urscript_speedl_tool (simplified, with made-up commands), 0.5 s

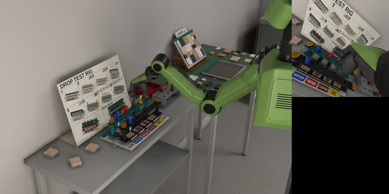R -34 814 1513, 0 100 0, -83 0 56, 24, tips 15 27 125, 24 66 126, 7 67 126, -10 40 66. Base. Camera 972, 0 47 88, 100 0 0

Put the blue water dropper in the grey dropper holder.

speedl(in_tool([0.174, -0.031, 0.033, 0.01, 0.01, -0.57]), a=5)
rq_move(191)
set_thumb([0.000, 0.000, 0.000])
set_index([0.000, 0.000, 0.000])
set_middle([0.000, 0.000, 0.000])
set_ring([0.000, 0.000, 0.000])
set_base([0.000, 0.000, 0.000])
